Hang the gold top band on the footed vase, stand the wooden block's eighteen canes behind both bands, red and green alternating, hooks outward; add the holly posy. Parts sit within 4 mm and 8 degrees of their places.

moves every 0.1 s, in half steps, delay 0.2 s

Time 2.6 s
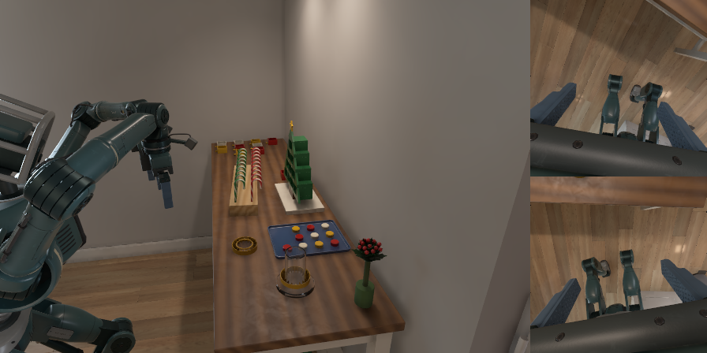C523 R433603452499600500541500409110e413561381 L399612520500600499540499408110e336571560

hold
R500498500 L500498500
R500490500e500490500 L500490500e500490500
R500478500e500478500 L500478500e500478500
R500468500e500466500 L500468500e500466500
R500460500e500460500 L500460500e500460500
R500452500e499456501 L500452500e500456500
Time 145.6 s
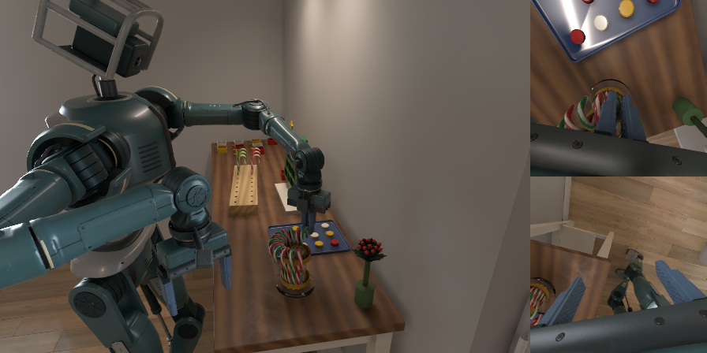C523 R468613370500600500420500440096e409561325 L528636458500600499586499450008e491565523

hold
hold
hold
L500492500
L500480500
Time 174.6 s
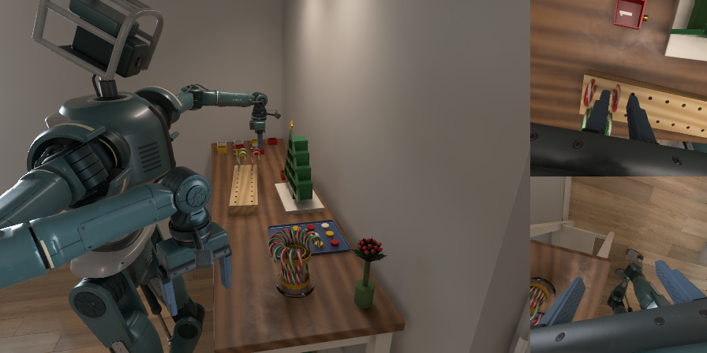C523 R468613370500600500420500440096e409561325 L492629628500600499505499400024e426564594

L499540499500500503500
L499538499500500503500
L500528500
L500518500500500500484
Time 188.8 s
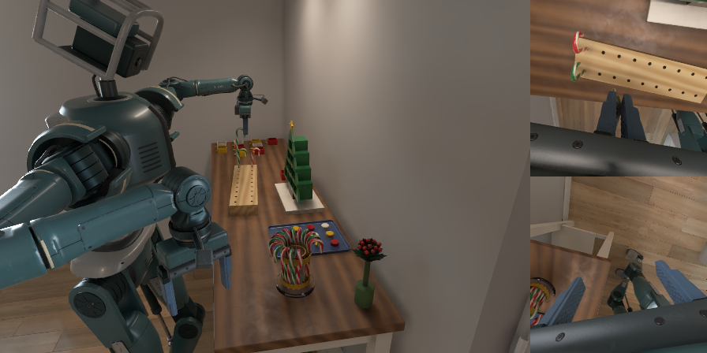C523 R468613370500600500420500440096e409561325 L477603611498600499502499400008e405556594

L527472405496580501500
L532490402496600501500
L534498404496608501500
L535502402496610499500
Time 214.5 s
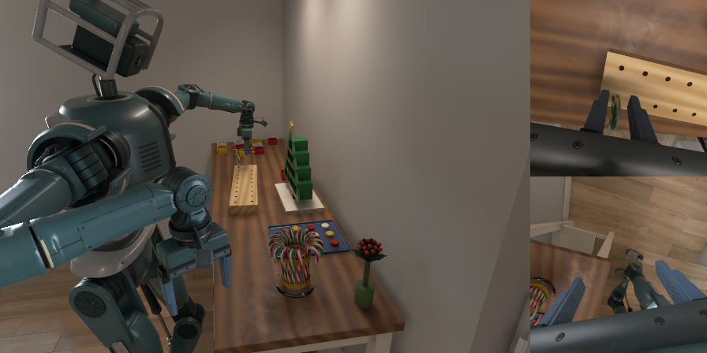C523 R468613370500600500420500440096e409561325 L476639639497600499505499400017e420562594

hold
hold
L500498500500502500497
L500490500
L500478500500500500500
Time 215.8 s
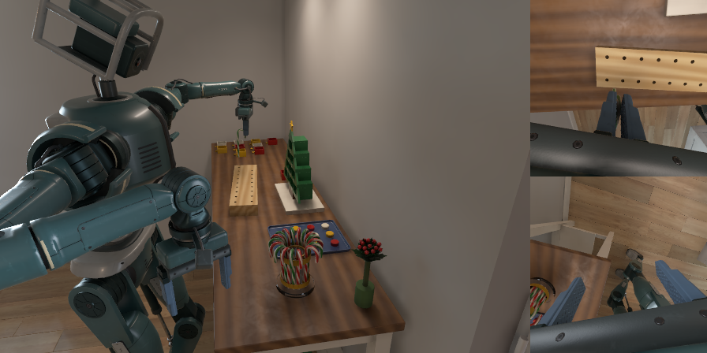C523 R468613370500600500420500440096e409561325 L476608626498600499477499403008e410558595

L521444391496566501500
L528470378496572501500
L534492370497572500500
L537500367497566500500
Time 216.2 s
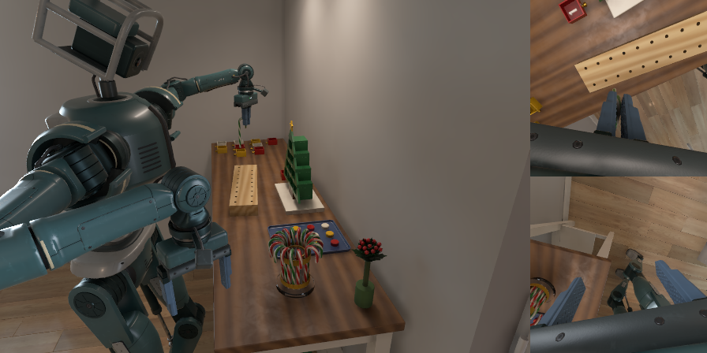C523 R468613370500600500420500440096e409561325 L480595605498600500436498423008e408557594

L539502364497550500500
L538502363497536500500
L537502364497522500500
L535502366497516500500
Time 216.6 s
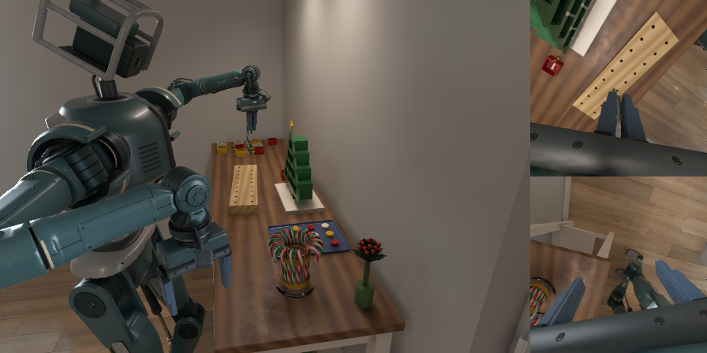C523 R468613370500600500420500440096e409561325 L487595577498600500412498452008e417559595

L538502366497512500500e596516486
Re500498500 L538502366497512500500e603510476
L537502367499512499500
L537500367499512499500
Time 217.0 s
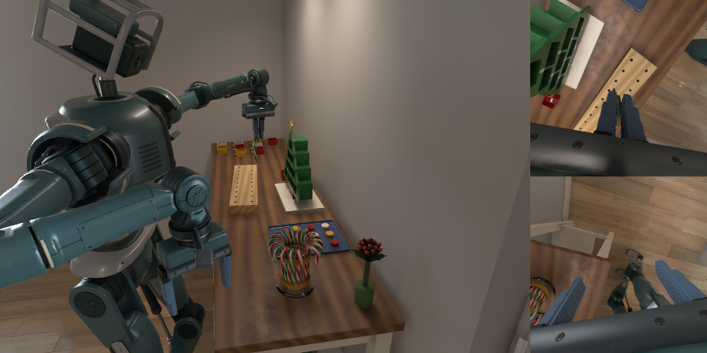C523 R468613370500600500420500440096e409561325 L494595549498600500408498461008e437562591

L537500367499512499500e610492446
Re501500501 L537500367499512499500e602470438
L535500368499514499500e596458426
L535500368499514501500e592456416
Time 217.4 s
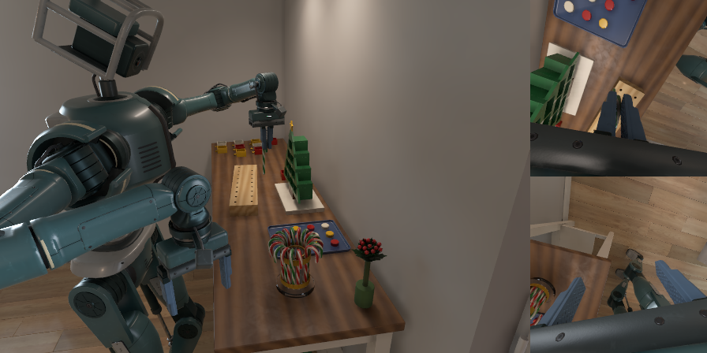C523 R468613370500600500420500440096e409561325 L501595521498600500405498470008e459561580

L537500367499512501500e585462409
L537500367499512499500e580476397
L537502367499512499500e571486392
L537500367499512499500
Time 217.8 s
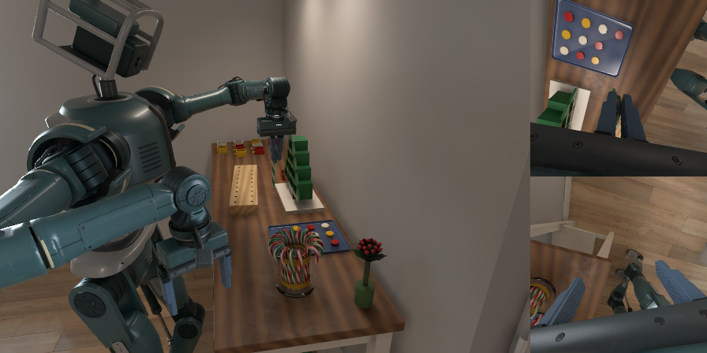C523 R468613370500600500420500440096e409561325 L508595494498600500402498479008e477553561

L537500367499512499500
L537500367499510499500
L537500367499500499500
L537500373499490499500
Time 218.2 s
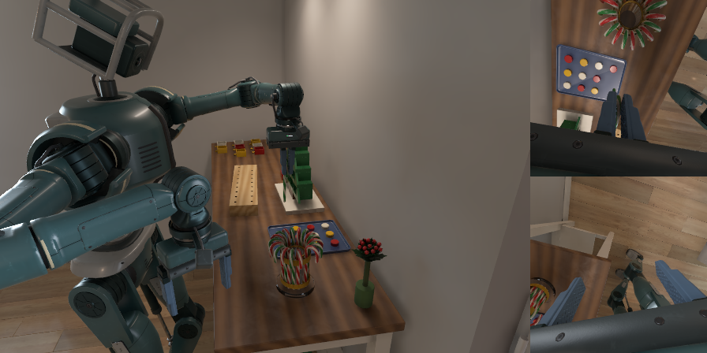C523 R468613370500600500420500440096e409561325 L515595466498600501401498486008e489551535

L528502398499484499500e504484394
L520502426499482499500e489444421
L515500445499478499500e479424431
L518498448499478499500e473432425
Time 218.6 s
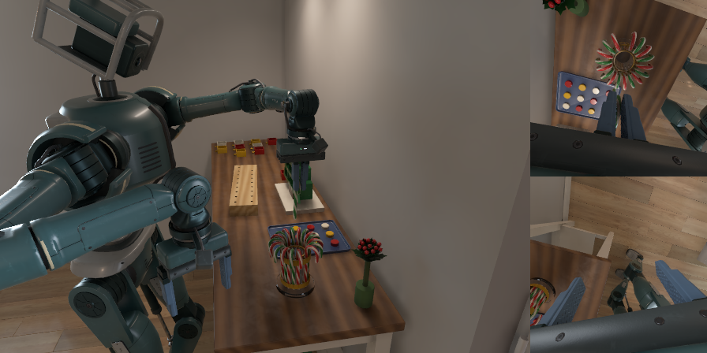C523 R468613370500600500420500440096e409561325 L520596444498600501403498477008e490546512

L518502442500476500500e470456414
L521508434500472500500e465476397
L518512434499472499500e466498398
L513512453499482499500e476512434
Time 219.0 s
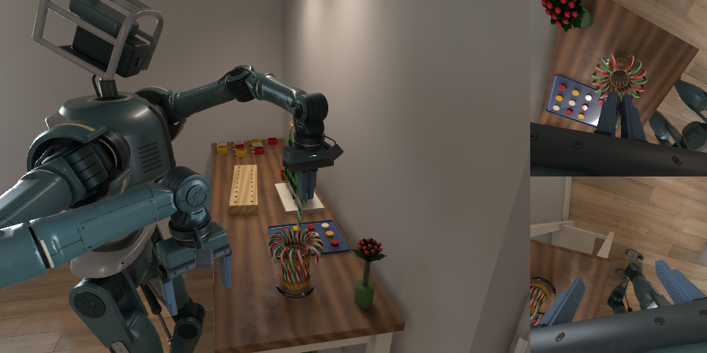C523 R468613370500600500420500440096e409561325 L524596432498600501408498460008e483536494

L506510480e490510470
L503506497500498500500
hold
hold
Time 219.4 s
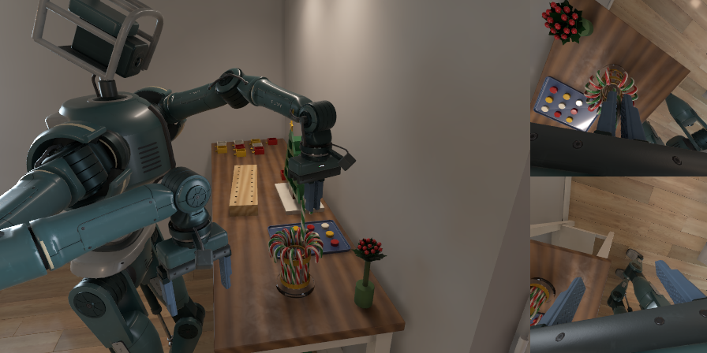C523 R468613370500600500420500440096e409561325 L526598425498600500412499453008e480537484

hold
hold
L501506501
L501514501
L501528501
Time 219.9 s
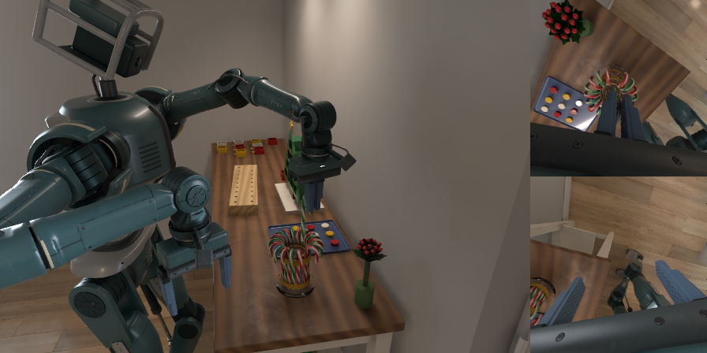C523 R468613370500600500420500440096e409561325 L526598425499600500412499452008e480538484

L501540501
L500552500e501514496
L500560500e500516494
L500562500
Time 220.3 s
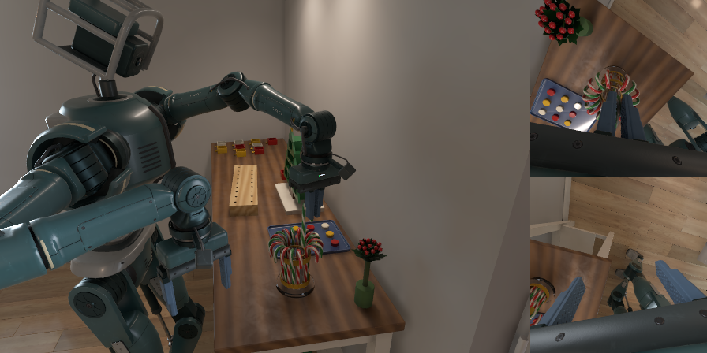C523 R468613370500600500420500440096e409561325 L526606426498600500412499452008e481540484

L500564500
L500570500
L500574500
L501572501
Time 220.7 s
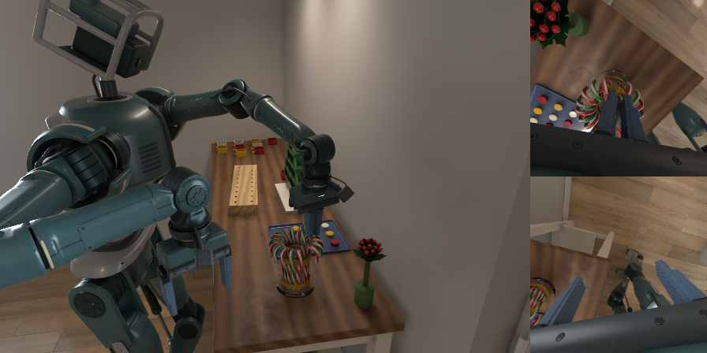C523 R468613370500600500420500440096e409561325 L526620426498600500412499452008e482546483

L501566501
L501552501
L500538500
L500524500
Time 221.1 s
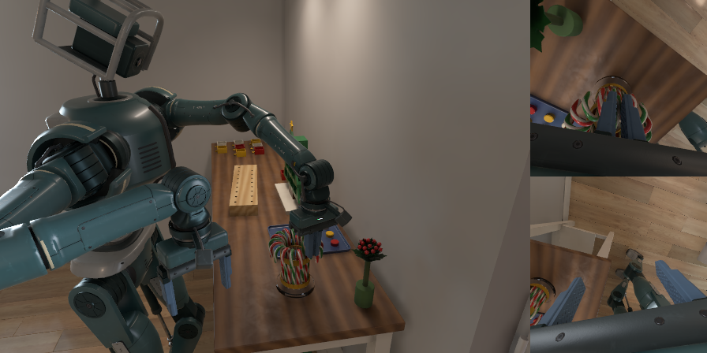C523 R468613370500600500420500440096e409561325 L526633426498600500412499452008e482555482

L500514500500500500504
hold
hold
L500500500
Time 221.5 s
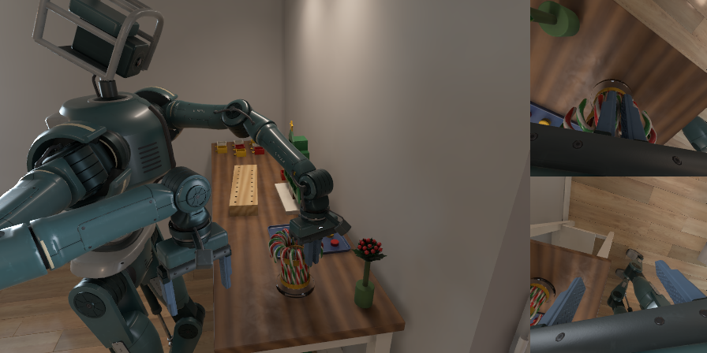C523 R468613370500600500420500440096e409561325 L526637426498600500412499452012e482557481

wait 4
L500494500
L500484500
L500462500
L500440500
L500422500
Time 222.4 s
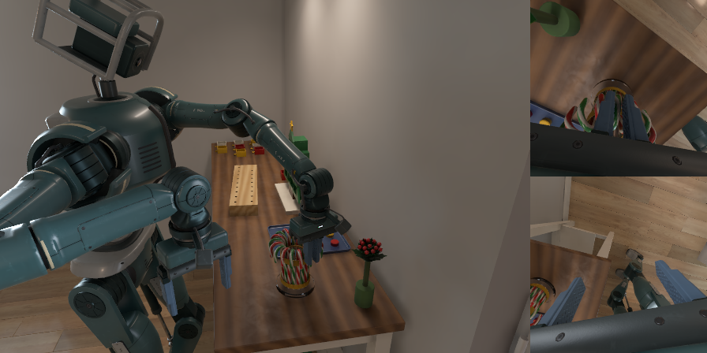C523 R468613370500600500420500440096e409561325 L526635426498600500412499452012e482555482

L500416500
L500432500
L500454500
L500478500
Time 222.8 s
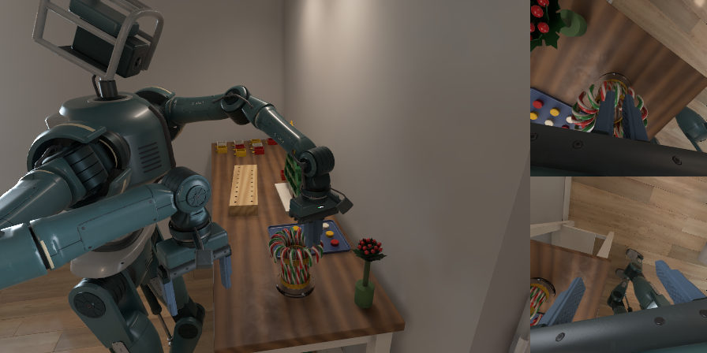C523 R468613370500600500420500440096e409561325 L526619426499600500412499452012e482545484

hold
hold
B500500501
B500500510
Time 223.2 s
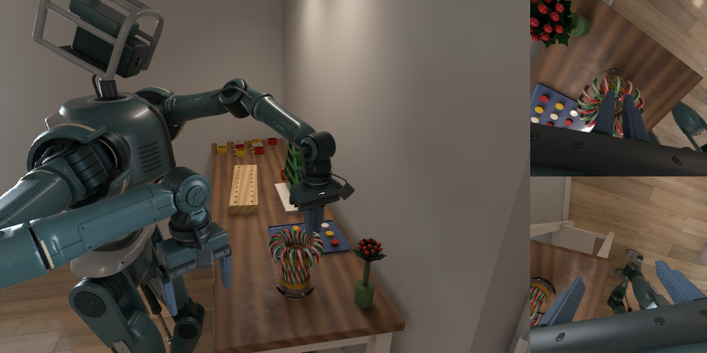C523 R468613370500600500420500440096e409561325 L526615426498600500412499452012e482544484

B500500526
B500500545
B500500558
B500500565
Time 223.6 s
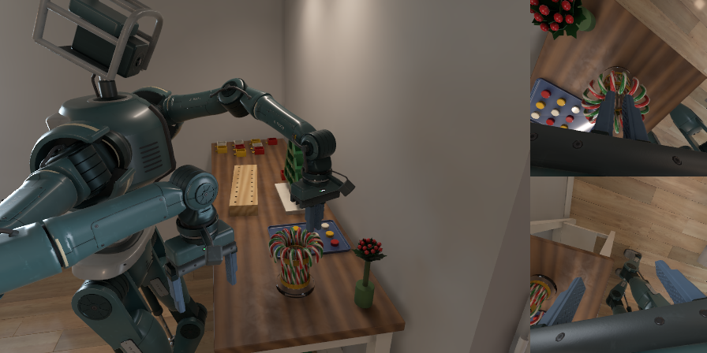C523 R474613375500600500424500434096e418561326 L528615434498600500416499446012e480544489

B500500565
B500500558
B500500545
B500500528
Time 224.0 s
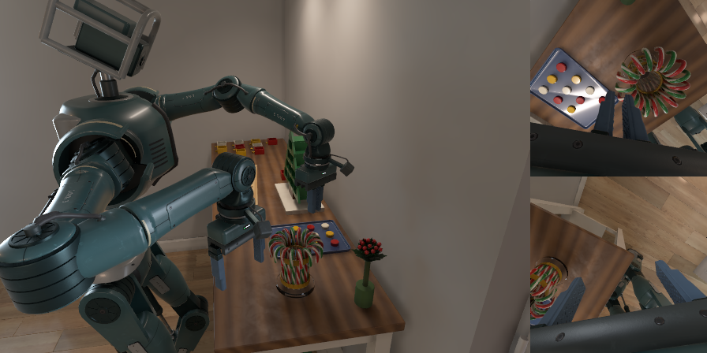C523 R489613390500600500438499422096e442561332 L531615459498600500427499432012e473544504

hold
hold
hold
hold
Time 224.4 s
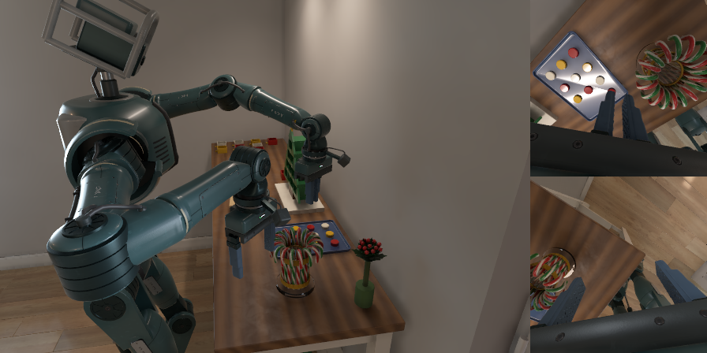C523 R492613395500600500442499419096e448561334 L531615465498600499430498428012e471544507

hold
R517498508500498500500 L487500513500502500500e496476516
R537498517500494500500 L473500530500506500500e492454537
R568496531500488500500 L452498557500512500500e483430565
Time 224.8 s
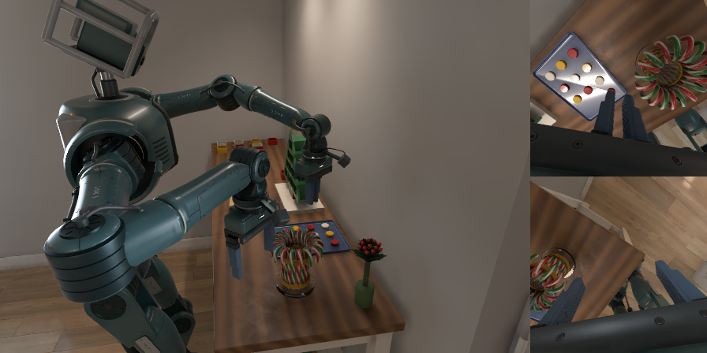C523 R493613395500600500442500419096e449561335 L530615466498600500430499429012e471543508

R592494544500482500503 L432498576499516501500
R609492552500480500500 L417496589499518501500
R617492555500478500505 L410496593499518501500
R622490556501478499500e591474576 L407496596500520500500
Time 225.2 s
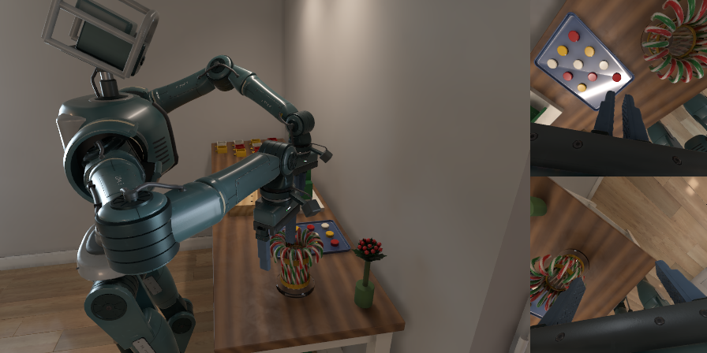C523 R510612403499600500451499413096e466555343 L517615480499600500423499436012e466528525

R622492556500478497506e584476583 L408498598500520500500
R622492556500478497500e578482592 L408498598499520501500
R622492556500478497500e574488602 L408498598500520503500
R617494552500478497500 L408498598500520503500
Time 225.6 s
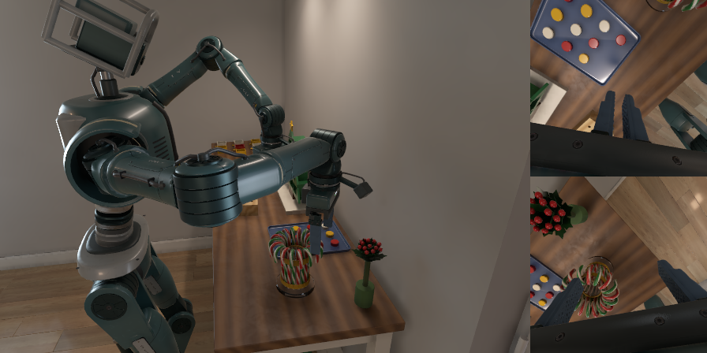C523 R536610414499600500466500406102e484550361 L499614501499600499415499447012e454517545

R608498548500480497500 L410498599501520501500
R582512537500484500500 L410498599500520500500e411494595
R557522525501490499500 L411498598500522500500e400528615
R528524511500496497500 L412498596501520501500e386568632
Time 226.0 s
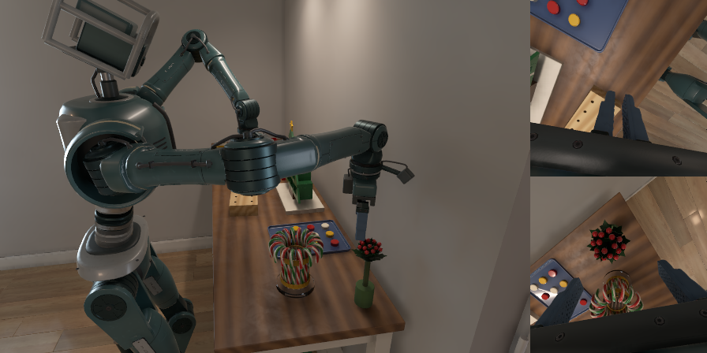C523 R557611424499600500479500402102e496551381 L480614521499600499408499460012e437513564

R511520503 L414498595501518501500e370600627
R501512499 L418496593501518501500e359618608
L421498588501518501500e356632579
L439500569503514500500e387616545
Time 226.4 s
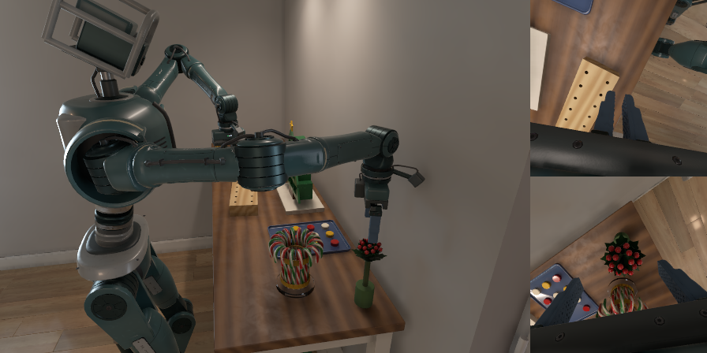C523 R561615426500600500481500402102e498553386 L462613541499600498404498473012e411532589

L458502548504508501500e424584523
L479500527503504503500
L493500513
hold
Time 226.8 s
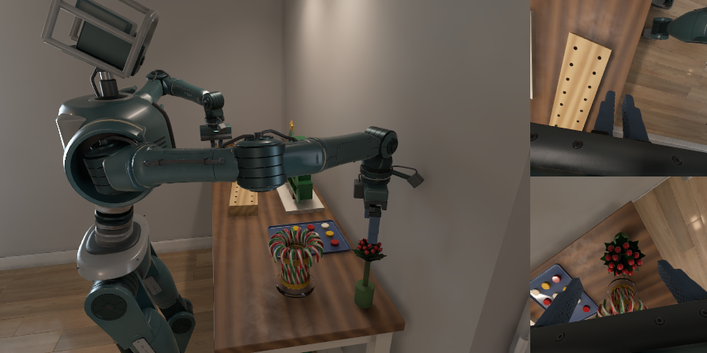C523 R561615426500600500481500402102e498553385 L452613551499600499402499481012e393550596

hold
hold
hold
R500506497
R500514494
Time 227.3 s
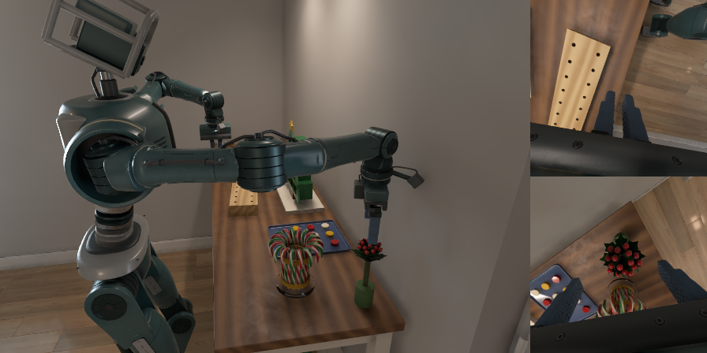C523 R561615425500600500481500402102e498553385 L453613551498600499402498481012e393550596

R500530492
R497542492500500500497
R497554494500500500496
R500558497500500500497
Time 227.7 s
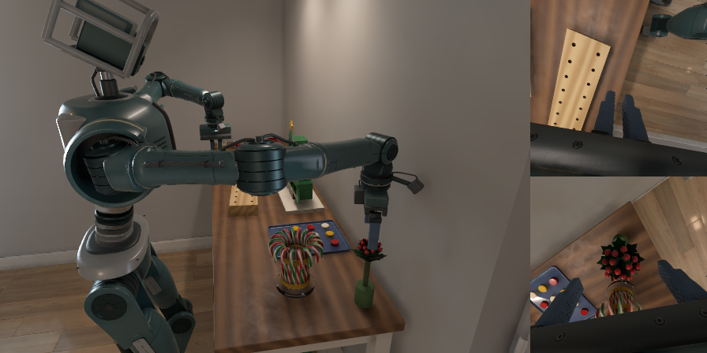C523 R561621424500600500481500402099e498555384 L453613552498600499402498481012e393550596

R501556499
R501546501500500500497
R500530500
R500516500500500500497
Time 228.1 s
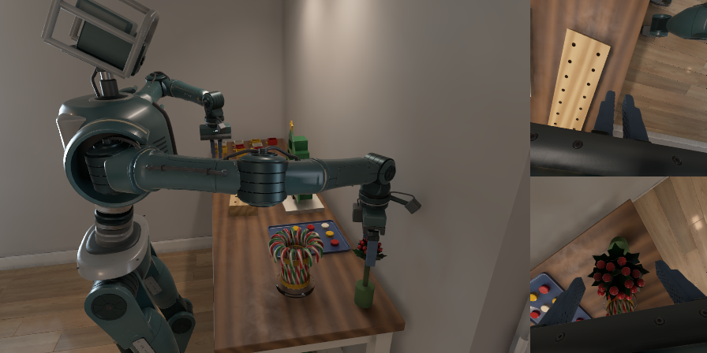C523 R560632424500600500481500402093e498561385 L453613552498600499402498481012e393550596

hold
R500502500500500500497
hold
R500500500500500500497
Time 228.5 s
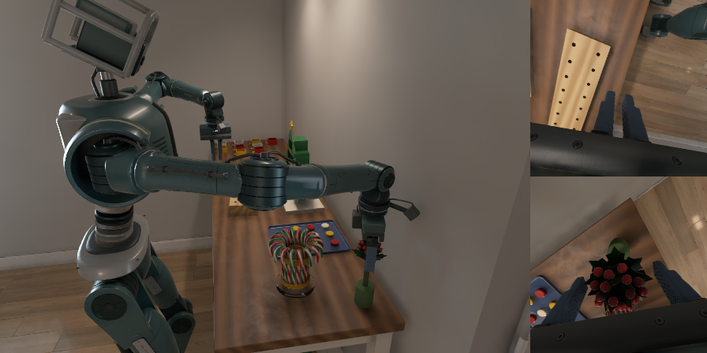C523 R560634424500600500481500402087e498562385 L453613552498600499402498481012e393550596

hold
R500500500500500500497
hold
R500498500
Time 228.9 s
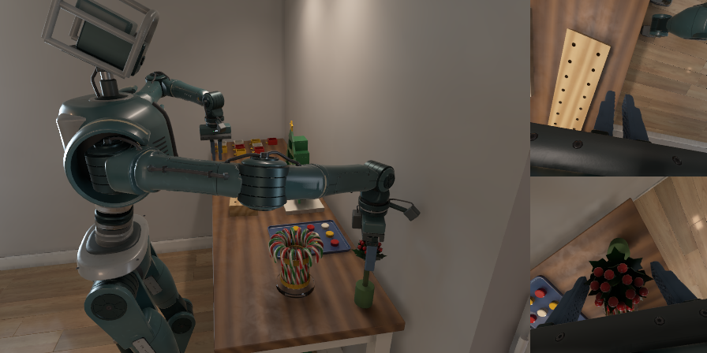C523 R560634423500600500481500402083e498562385 L453613552498600499402498481012e393550596

R500492500
R500484500
R500464500
R500444500
R499420501
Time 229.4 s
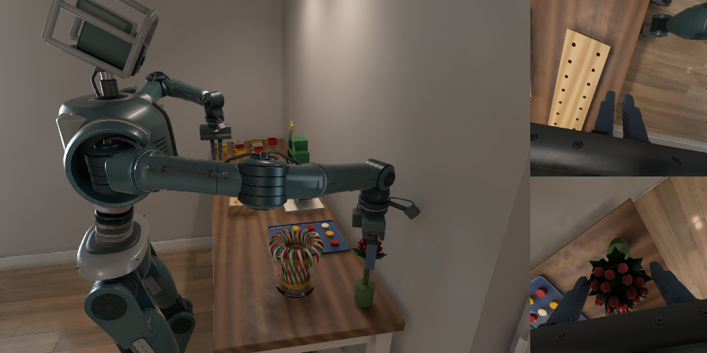C523 R560632423500600500481500402083e498560385 L453613551498600499402498481012e393550596

R496404501
R493392501
R487388504
R479388507
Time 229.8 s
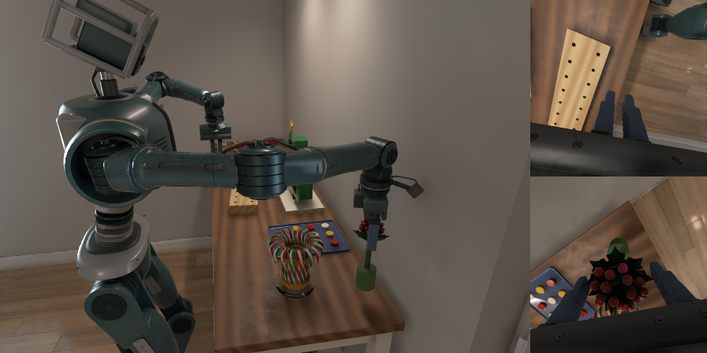C523 R560614424500600500481500402083e497552383 L453613551498600499402498481012e393550596

R466398511e484448490
R446422520
R424448528
R404474537 L500500500
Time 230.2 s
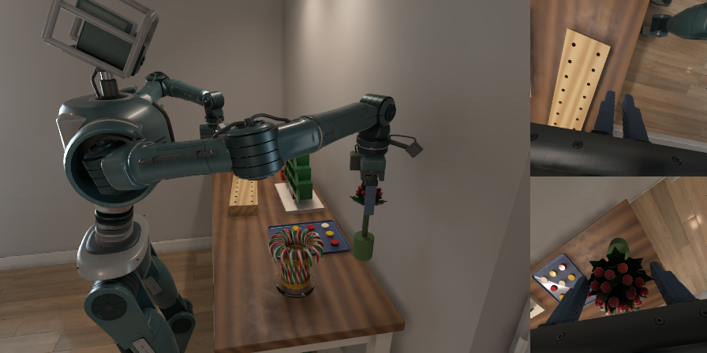C523 R555592426500600500481500402083e494542381 L453613551498600499402498481012e393550596

R391490541
R385498544
R390502543
R410508534e492492489
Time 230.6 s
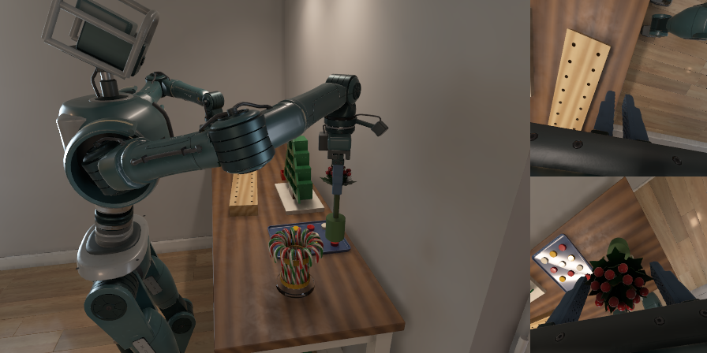C523 R535587434501600500481500402083e490539373 L453613551498600499402498481012e393550596

R432514526e494492494
R462516516
R483514509
R497510503
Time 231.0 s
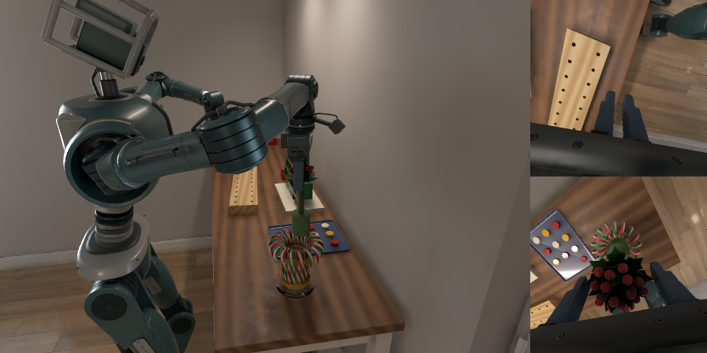C523 R518589440501600500481500402083e488538372 L453613552498600499402498481012e393550596

hold
hold
hold
R500504503
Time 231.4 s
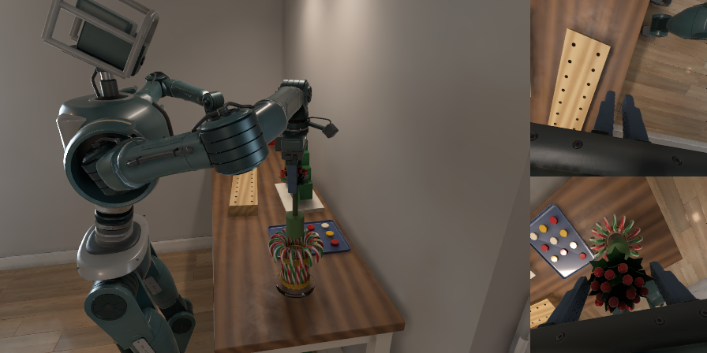C523 R517590441500600500481500402083e489538372 L453613551498600499402498481012e393550596

R501512504
R503524506
R501534507
R501546507
R501552504
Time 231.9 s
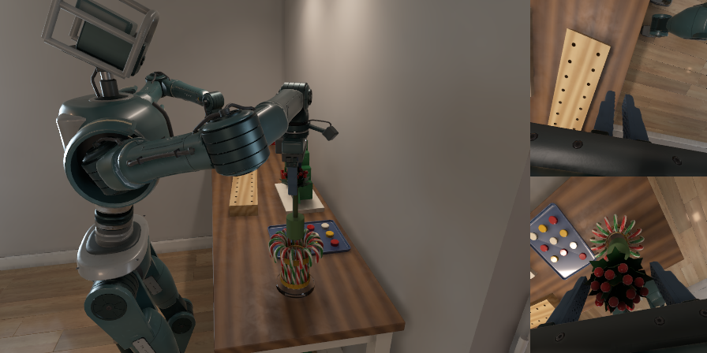C523 R517594442500600500481500402083e490540372 L453613552498600499402498481012e393550596

R501556501
R500556500
R500560500
R501564501e507524504
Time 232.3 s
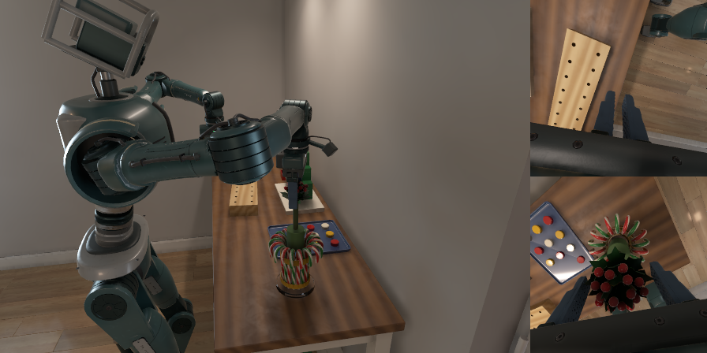C523 R517605443500600500481500402083e491545373 L453613552498600499402498481012e393550596

R500570500e506520503
R500572500
R500564500
R501550501
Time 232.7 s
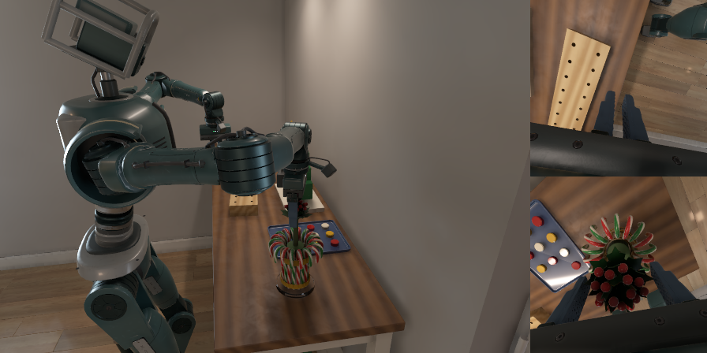C523 R517619443500600500481500402083e493550374 L453613552498600499402498481012e393550596

R500530500
R500514500
hold
hold
